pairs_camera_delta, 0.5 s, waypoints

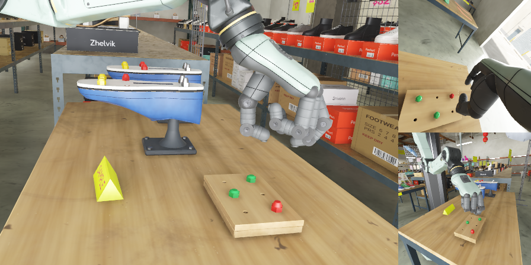R 119 20 550, -8 95 29, 94 17 -30, 16, tips 22 32 129, 23 81 130, 8 52 90, -14 48 79. Base. Camera 297, 6 -96 -29

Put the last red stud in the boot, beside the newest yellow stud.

position x=+3 y=+85 z=+18 rotation rx=+0.4 ry=-4.3 rz=-2.1 grip=+1 middle middle_x=+0 middle_y=+0 middle_z=+0 ring ring_x=+0 ring_y=+0 ring_z=-1 | base forward=+0 left=+0 turn_left=+0.0
